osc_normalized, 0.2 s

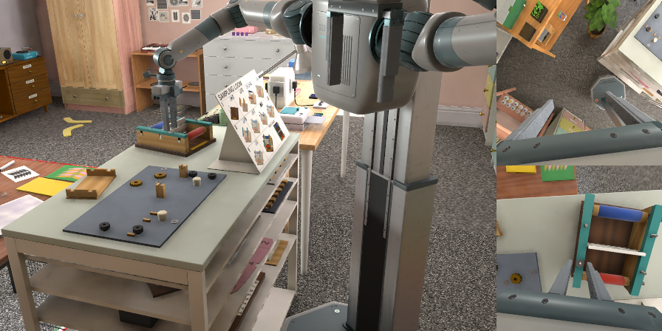R 378 -698 112, 0 0 -100, -84 -55 0, 35. L 384 418 496, 0 0 -100, 0 -100 0, 128. Base. Camera 923 1087 698, -41 -83 -38, -89 45 -2

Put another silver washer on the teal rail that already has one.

[0.074, 0.236, 0.072, 0.000, 0.000, 0.000, 0.46, 0.000, 0.000, 0.000, 0.000, 0.000, 0.000, -1.00, 0.000, 0.000, 0.000]
